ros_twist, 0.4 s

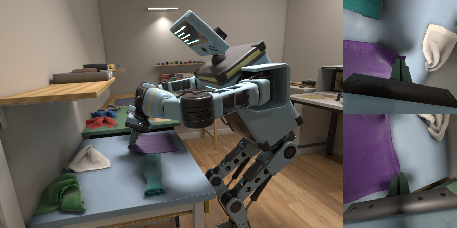R 594 -96 821, 38 22 -90, 92 0 39, 4. L 595 86 821, 39 -11 -92, 92 0 39, 3. Base. Camera 566 949 1162, -17 -95 -25, -98 19 -5

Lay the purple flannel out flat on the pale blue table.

right_twist: {linear: {x: -0.002, y: 0.000, z: -0.027}, angular: {x: -0.01, y: -0.28, z: 0.00}}
right_gripper: {position: 0.000}
left_twist: {linear: {x: -0.007, y: -0.001, z: -0.028}, angular: {x: 0.00, y: -0.27, z: 0.00}}
left_gripper: {position: 0.000}
cmd_vel: {linear: {x: 0.000, y: 0.000}, angular: {z: 0.000}}
